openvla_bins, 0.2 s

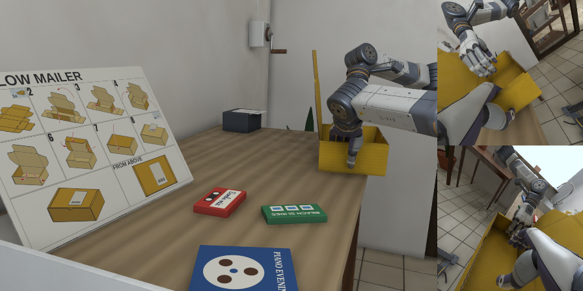R 387 -51 1076, -3 98 18, -42 15 -90, 70, tips 15 4 125, 21 89 125, 4 89 125, -12 90 121, -27 89 109. L 328 49 956, 4 93 38, -32 37 -87, 3, tips 17 -49 119, 21 -67 125, 4 -67 124, -12 -67 121, -27 -71 109. Base. Camera 1079, 0 -97 -24

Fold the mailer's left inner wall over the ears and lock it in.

128 128 128 128 128 128 184 128 128 128 128 128 128 128 128 128 128 128 128 128 128 128 127 125 128 129 128 128 0 128 128 128 128 128 128 128 128 128 128 128 128 128 128 128 128 128 128
